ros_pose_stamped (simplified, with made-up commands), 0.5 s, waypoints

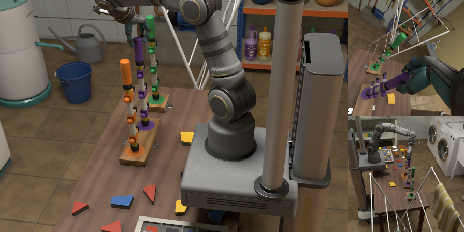R 391 -275 367, 1 0 -100, -54 -84 0, 33, tips 12 16 105, 21 61 105, 5 62 105. Base. Camera -20 1079 1069, 18 -79 -58, -98 -19 -4
pose: {position: {x: 0.3915, y: -0.2753, z: 0.3674}, orientation: {x: -0.960, y: 0.280, z: -0.003, w: 0.001}}
gripper: {position: 0.0328}
thumb: {thumb_x: 0.0116, thumb_y: 0.0163, thumb_z: 0.1045}
index: {index_x: 0.0208, index_y: 0.0612, index_z: 0.1055}
middle: {middle_x: 0.0046, middle_y: 0.0622, middle_z: 0.1054}
base: {forward: 0.0000, left: 0.0000, turn_left: 0.000}

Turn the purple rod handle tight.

pose: {position: {x: 0.3908, y: -0.2733, z: 0.3674}, orientation: {x: -0.963, y: -0.268, z: 0.000, w: 0.001}}
gripper: {position: 0.0310}
thumb: {thumb_x: 0.0112, thumb_y: 0.0164, thumb_z: 0.1045}
index: {index_x: 0.0208, index_y: 0.0609, index_z: 0.1054}
middle: {middle_x: 0.0043, middle_y: 0.0621, middle_z: 0.1053}
base: {forward: 0.0000, left: -0.0002, turn_left: 0.000}
